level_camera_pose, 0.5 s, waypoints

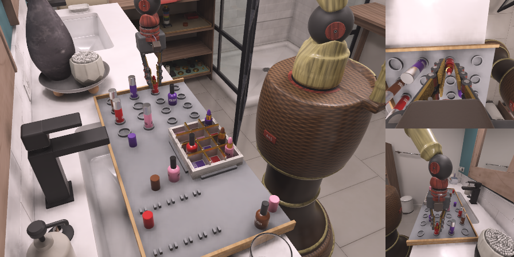R -140 577 997, 0 100 0, 92 0 38, 22. Base. Camera 648, 0 63 78, 100 0 0
R465644499500600500592500538022 B500500500

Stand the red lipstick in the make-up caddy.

R467628497500600500592500538017
